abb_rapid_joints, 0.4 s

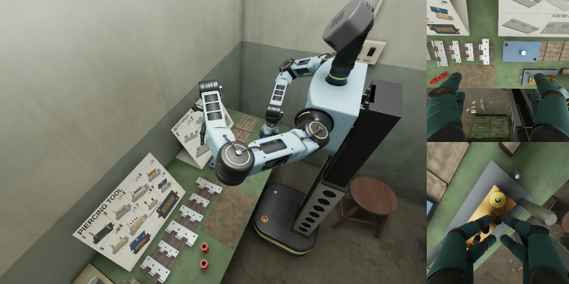R joints 59 34 -104 125 -130 82 59, 258 -69 84, 0 -1 -100, -78 -63 0, 15, tips 18 -16 131, 19 15 131, -19 12 129, -19 -11 129. L joints 112 61 -100 114 -76 94 -37, 424 236 362, 0 0 -100, 0 -100 0, 112, tips 19 66 131, 19 -66 131, -19 -66 131, -19 66 131. Torso joints 792. Base. Camera 84 742 1002, 37 -54 -75, -87 -49 -8
T_ROB_R: MoveAbsJ [58.6,34.1,-103.6,125.3,-129.8,81.9,58.8], vmax, fine, tool0;
T_ROB_R: g_MoveTo 15.5;
T_ROB_R: Set_thumb [18.5,-16.2,130.6];
T_ROB_R: Set_index [18.6,15.5,130.9];
T_ROB_R: Set_middle [-18.6,11.6,129.0];
T_ROB_R: Set_ring [-18.6,-10.9,129.0];
T_ROB_L: MoveAbsJ [112.2,60.8,-100.0,114.5,-76.4,94.2,-36.8], vmax, fine, tool0;
T_ROB_L: g_MoveTo 111.7;
T_ROB_L: Set_thumb [18.6,66.1,131.0];
T_ROB_L: Set_index [18.6,-66.1,131.0];
T_ROB_L: Set_middle [-18.6,-66.1,131.0];
T_ROB_L: Set_ring [-18.6,66.1,131.0];
Set_torso [791.5];
Set_base [0.0,0.0,0.0];

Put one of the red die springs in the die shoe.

T_ROB_R: MoveAbsJ [60.3,34.8,-102.2,127.5,-127.3,83.6,58.1], vmax, fine, tool0;
T_ROB_R: g_MoveTo 17.8;
T_ROB_R: Set_thumb [18.5,-16.8,130.6];
T_ROB_R: Set_index [18.6,16.5,130.9];
T_ROB_R: Set_middle [-18.6,17.0,131.1];
T_ROB_R: Set_ring [-18.6,-16.7,131.1];
T_ROB_L: MoveAbsJ [111.6,65.2,-100.6,117.1,-77.9,94.0,-38.8], vmax, fine, tool0;
T_ROB_L: g_MoveTo 89.0;
T_ROB_L: Set_thumb [18.6,51.1,131.3];
T_ROB_L: Set_index [18.6,-51.6,131.3];
T_ROB_L: Set_middle [-18.6,-51.6,131.3];
T_ROB_L: Set_ring [-18.6,51.6,131.3];
Set_base [-0.2,-0.2,0.0];
